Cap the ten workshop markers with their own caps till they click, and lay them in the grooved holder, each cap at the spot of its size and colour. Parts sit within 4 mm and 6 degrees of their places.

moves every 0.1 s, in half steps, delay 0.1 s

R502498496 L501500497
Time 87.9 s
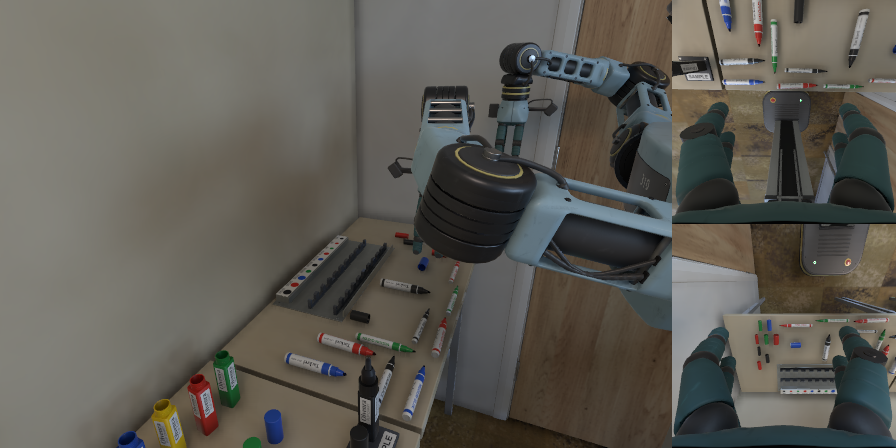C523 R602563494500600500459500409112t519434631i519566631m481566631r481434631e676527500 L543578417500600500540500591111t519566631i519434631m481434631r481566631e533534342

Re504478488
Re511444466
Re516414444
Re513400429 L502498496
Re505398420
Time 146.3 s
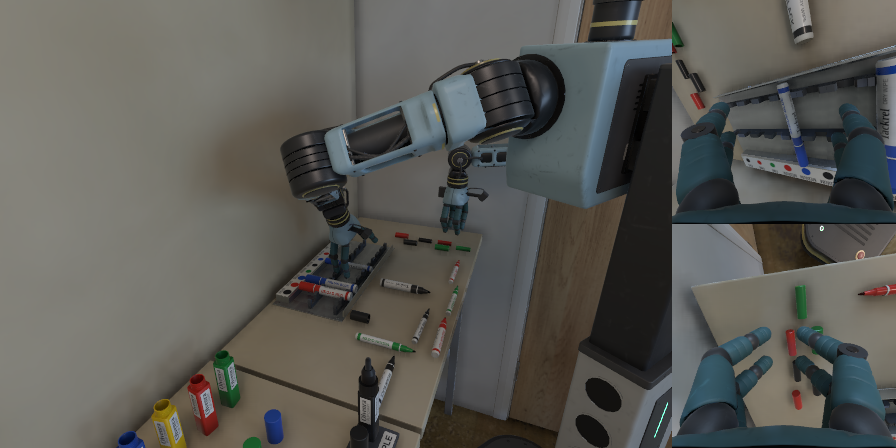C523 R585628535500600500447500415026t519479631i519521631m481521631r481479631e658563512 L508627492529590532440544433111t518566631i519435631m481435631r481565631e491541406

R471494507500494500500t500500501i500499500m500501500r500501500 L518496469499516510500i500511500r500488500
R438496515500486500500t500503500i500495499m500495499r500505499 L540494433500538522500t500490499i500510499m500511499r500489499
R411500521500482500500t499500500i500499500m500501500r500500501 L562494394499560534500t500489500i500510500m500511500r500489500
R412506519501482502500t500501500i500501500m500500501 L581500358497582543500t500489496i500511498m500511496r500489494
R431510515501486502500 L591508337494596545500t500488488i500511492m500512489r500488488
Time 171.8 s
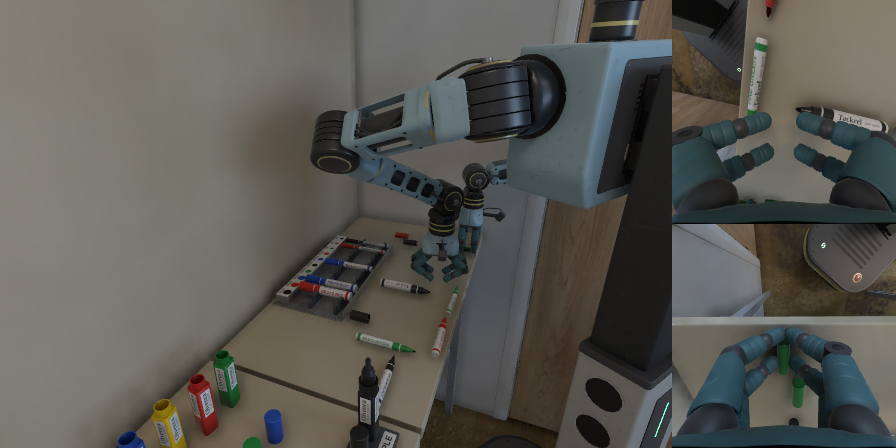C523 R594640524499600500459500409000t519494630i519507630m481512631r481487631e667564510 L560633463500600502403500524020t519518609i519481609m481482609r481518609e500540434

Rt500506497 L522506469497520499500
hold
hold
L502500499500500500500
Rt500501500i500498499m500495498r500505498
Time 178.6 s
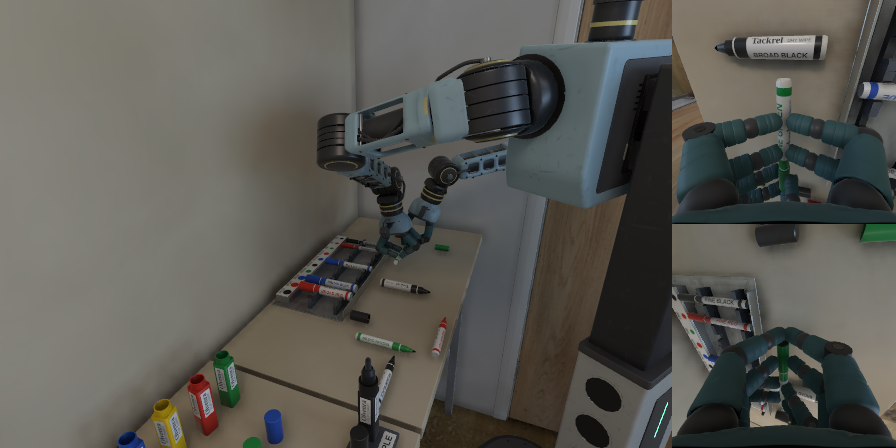C523 R548627511464593503585534461000t519496630i519507630m481511631r481487631e642558513 L540631492520598491411522540002t519509607i519491607m481491608r481509608e502539436

R510496515t500503498i500491496m500489495r500512495
R517490525t500496500i500499499m500497498r500504498
R526472533t500488501i500509501m500506500r500496500
R533460531t499486502i500513501m500510501r500492501
R525458520m500511501r500491501
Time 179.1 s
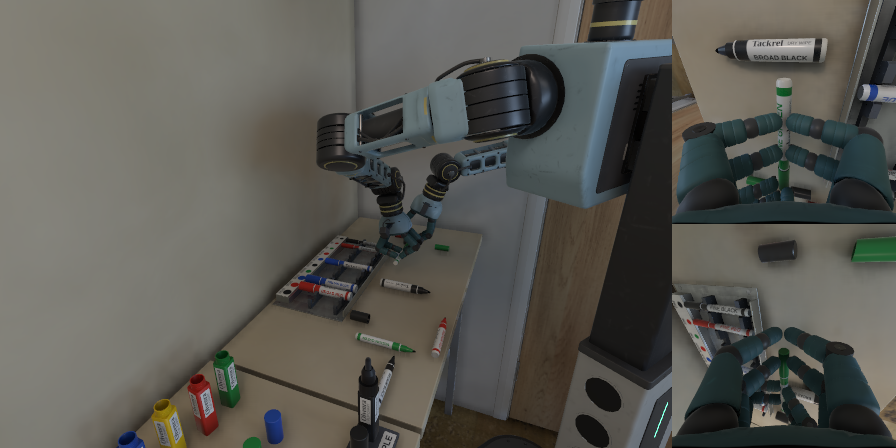C523 R551625514464593504585534461006t519488630i519510630m481512630r481487630e644557514 L539631492520598491411522541002t519509607i519491607m481491608r481509608e502539436

R518470510m500506501
Rt500498500
Rr500499500
hold
hold
R502494499 L502494499
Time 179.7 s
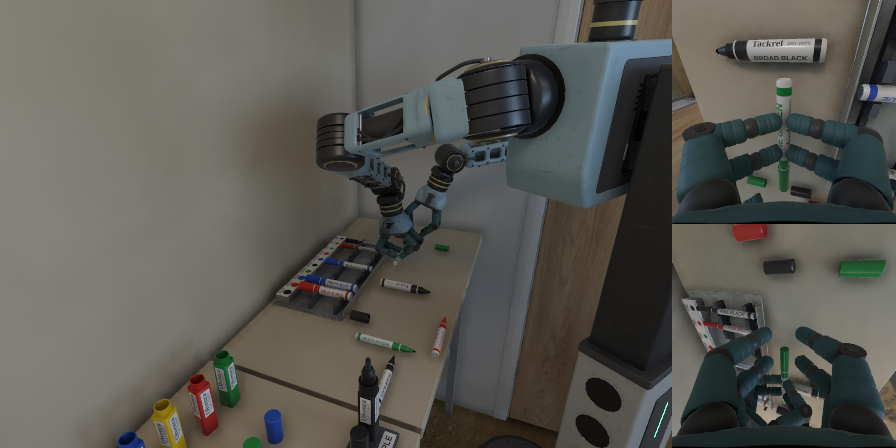C523 R553620516464593504585534461024t518480631i519520631m481520631r481480631e648555517 L539631492520598491411522541002t519509607i519491607m481491608r481509608e502539436

R502482499e497480502 L502482499e501482502
R502464499e497462502 L502464499e501466502
R502444499e499446503 L501446497e500448500
R502434496e499440503 L501434497e497440499
R502436496e498442501 L501436497e498442501
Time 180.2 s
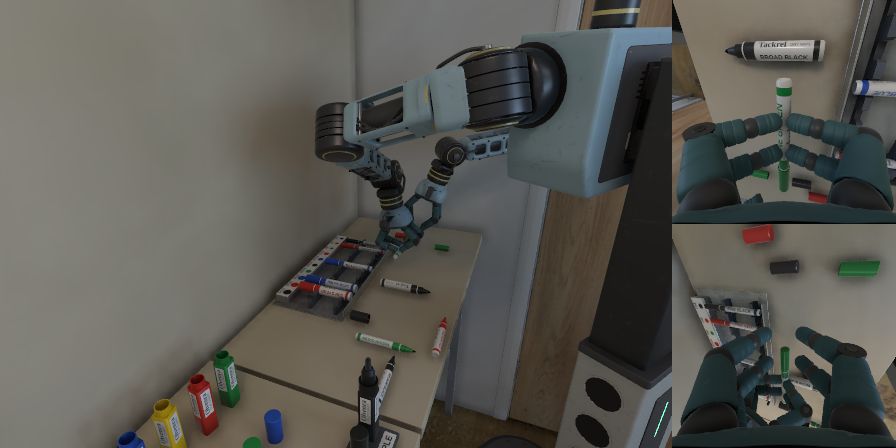C523 R553614517464593504585534461024t518480631i519520631m481520631r481480631e648550517 L539625492520598491411522541002t519509607i519491607m481491608r481509608e501535436

R502442496e498444501 L502440499e501446502
R502448499e497448499 L502448499e504450502
R502458499e498452497 L502458499e505456504
Re497468495 Le505470504
hold
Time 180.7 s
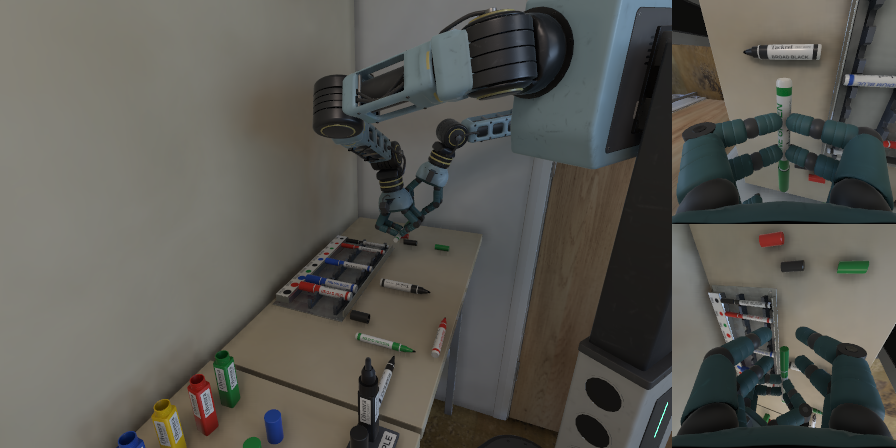C523 R553603517464593504585534461024t518480631i519520631m481520631r481480631e648539517 L539614492520598491411522541002t519509607i519491607m481491608r481509608e501523436

hold
hold
Rt500499500i500501500m500501500
R504502499497506499500 L497500502501492502500
R511510502493518497500 L493506507502482503500
R526526507485544491500 L477518520503454505500
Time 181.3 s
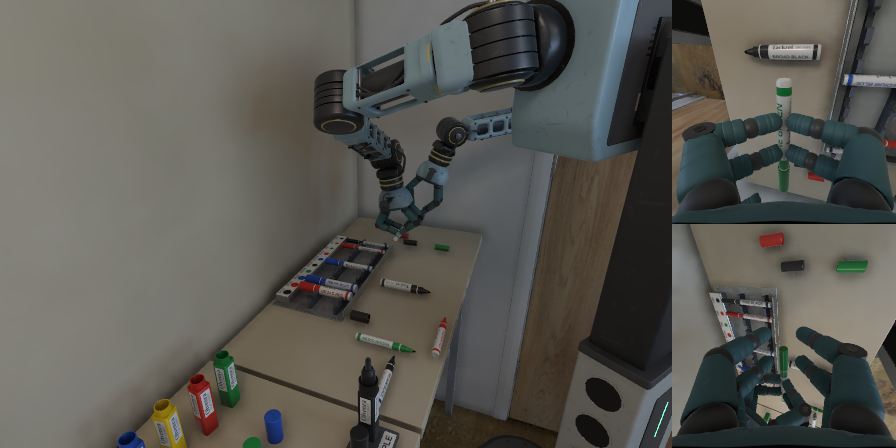C523 R553603517465594504585534459025t518479631i519520631m481521631r481480631e648537517 L539614492520598492411522539002t519509607i519491607m481491608r481509608e502521436

R540542514474572486500 L463530534504424507500
R555558519468600480500 L447540547508396504500
R563568523466616477500 L440546554508380502500
R568574523471624474500 L436550556511372498500
R569576521474628472500 L435552557512370492500
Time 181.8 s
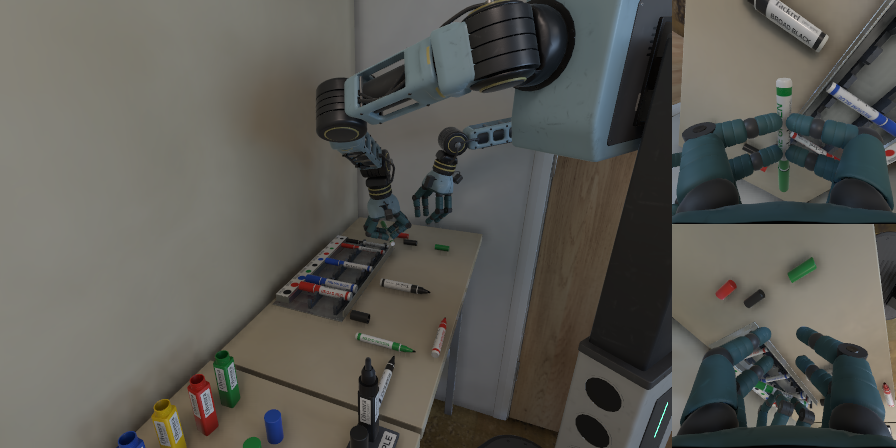C523 R563613520478597502550513414026t518479631i519521631m481521631r481480631e650542514 L530621501518598507403519483002t519509607i519491607m481491608r481509608e502525435

R569574521480626473500 L436550559513372487500
R565570522485622474500 L438548555515380483500m500523469r500476469
R554556517491600479500 L450540545513402484500
R538540511496572483500 L463532531511428488500
R523522506498542489500 L479528519509458492500
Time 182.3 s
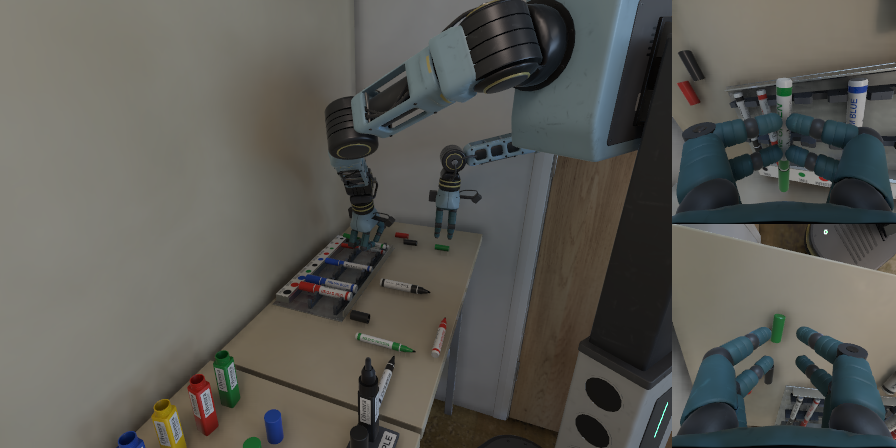C523 R576627525496600500471499404026t518479631i519521631m481521631r481480631e649548509 L518631512513595527448530420002t519509607i519491607m481491608r481509608e507533435

L488532508
L493540504
L494546502t500487489i500519481m500520478r500480478
L496540501t500495497i500508495m500508494r500492494
L499528498t500501500i500499500m500499500r500501500
